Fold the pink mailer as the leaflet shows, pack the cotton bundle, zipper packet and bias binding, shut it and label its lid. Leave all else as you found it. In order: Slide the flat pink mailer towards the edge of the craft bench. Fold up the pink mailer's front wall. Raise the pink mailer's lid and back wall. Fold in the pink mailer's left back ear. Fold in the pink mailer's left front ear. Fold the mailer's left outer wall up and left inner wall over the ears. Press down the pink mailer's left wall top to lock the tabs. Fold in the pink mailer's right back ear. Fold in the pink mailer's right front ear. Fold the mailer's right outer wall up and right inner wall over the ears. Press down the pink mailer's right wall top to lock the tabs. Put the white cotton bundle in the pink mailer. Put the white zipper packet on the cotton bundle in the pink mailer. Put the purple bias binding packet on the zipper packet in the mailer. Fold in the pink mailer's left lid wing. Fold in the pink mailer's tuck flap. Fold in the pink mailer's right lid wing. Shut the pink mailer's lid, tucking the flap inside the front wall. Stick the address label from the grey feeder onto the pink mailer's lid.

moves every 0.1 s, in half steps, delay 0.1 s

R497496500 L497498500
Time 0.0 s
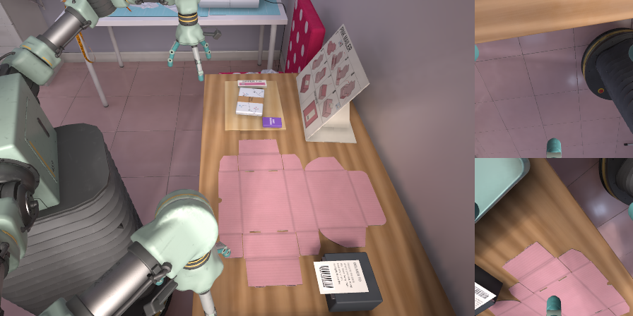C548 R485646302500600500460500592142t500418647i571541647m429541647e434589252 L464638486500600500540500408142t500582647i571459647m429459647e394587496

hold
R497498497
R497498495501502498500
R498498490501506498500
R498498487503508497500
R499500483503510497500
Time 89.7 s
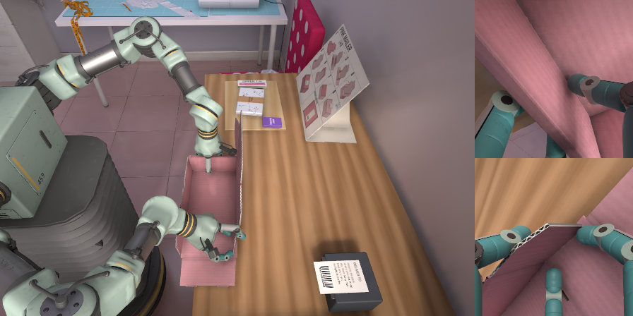C548 R500690346570570509430571496050t500467647i529517647m471517646e439621279 L480692417499600500499500400011t500524643i505498646m489497645e437602463

Ri498499499m492523502 Lt500504503i520489499m490491502
L500496500t500499501i510494500m496495501
Rt500502499 Lt500496501i502499501
Lt500495500i497501501m501500500
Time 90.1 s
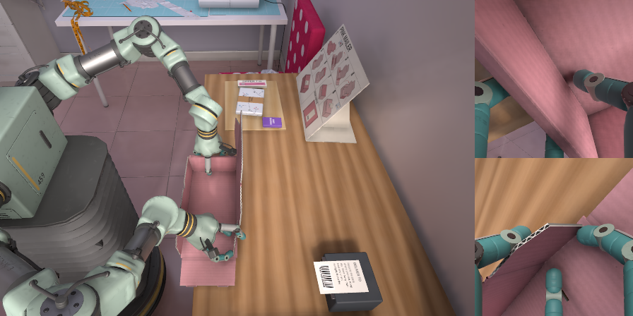C548 R500690346571570509430571496050t500467647i529517647m471517646e439621279 L480692416499600500499500400036t500529646i522488645m480489646e437602462

Lt500494500i497501501
Lt500496500
hold
Ri498498499
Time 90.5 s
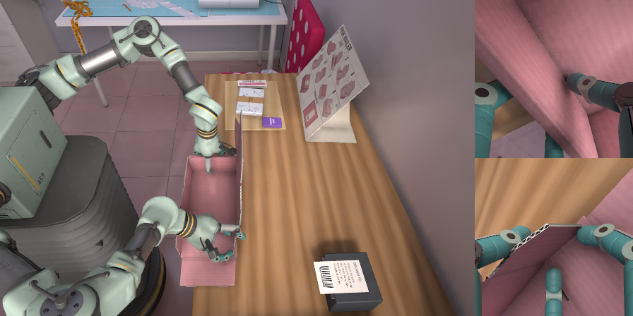C548 R500690346571570509430571496050t500467646i529517647m471517646e439621279 L480691416499600500499500400029t500522646i519489647m480489646e437602462

hold
hold
L500498503
Rt500502500
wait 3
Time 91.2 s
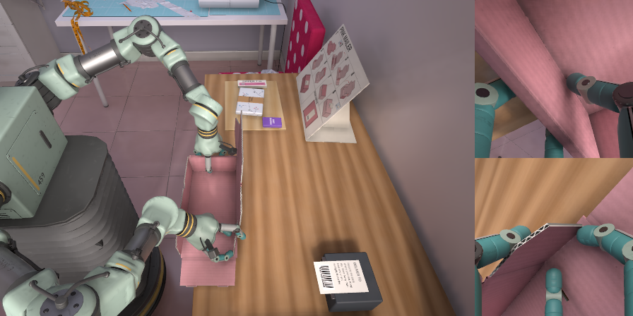C548 R500690346571570509430571496050t500467647i529517646m471517646e439621279 L480691417499600500499500400029t500522646i519489647m480489646e437601463

L500488497t500504500i503498500m497498500
L498476496
Ri497498500 L500452494
L500434497
Rm493523503 L500420500
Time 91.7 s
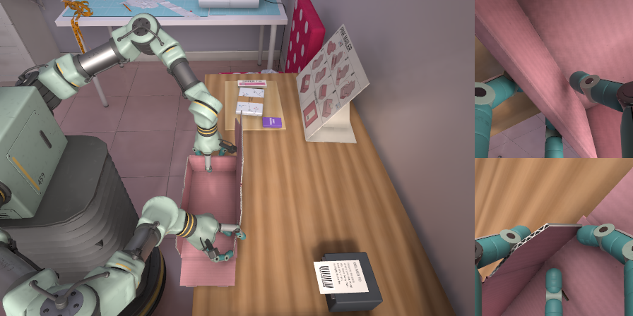C548 R500690346571570509430571496050t500467647i529517646m471517646e439621279 L480688416499600500499500400035t500526646i522487647m478487646e436599462

L500422497
L497446485500498500500
Ri497498499 L499472473
L498502475
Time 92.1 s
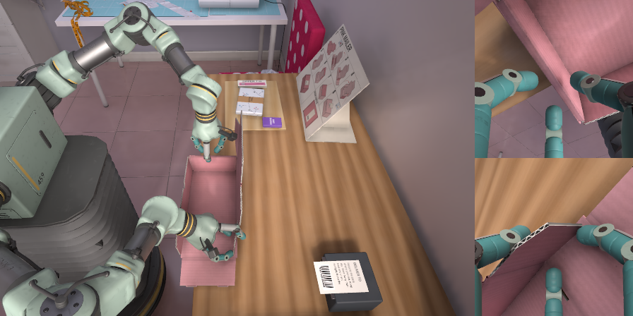C548 R500690346571570509430571496050t500467647i529517647m471517647e439621279 L480674415500600500500500400036t500526646i522487647m477487646e433592462

Rt500503499 L499516486
L498528496
L500528500
L499526502
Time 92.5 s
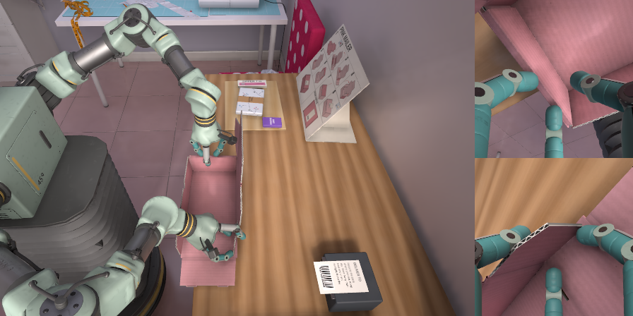C548 R500690346570570509430571496050t500467647i529517647m471517647e439621279 L480675411500600500500500400036t500526646i522487646m477487646e434593460

Li501499501
Lm501499502
Rm492523502 Li501499502
Ri497498498
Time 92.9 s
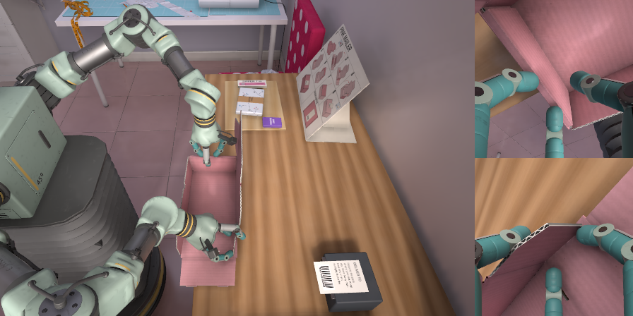C548 R500690346571570510430571496050t500467647i529516647m471516647e439622279 L480676411500600500500500400036t500526646i522488645m477487645e434593459

Li502499502
L502500501500500500500i502498503m501499503
hold
hold
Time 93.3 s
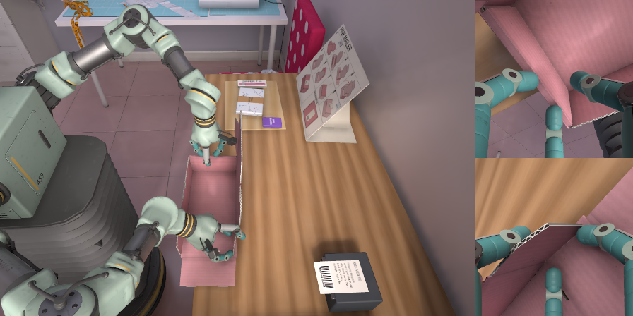C548 R500690346571570510430571496050t500467646i529516646m472516647e439622279 L480675411500600501500501400036t500526646i522487647m478487647e434593459

hold
hold
L500498500500500500500
Ri496498499 Li502500500m500499500
Rm492524502
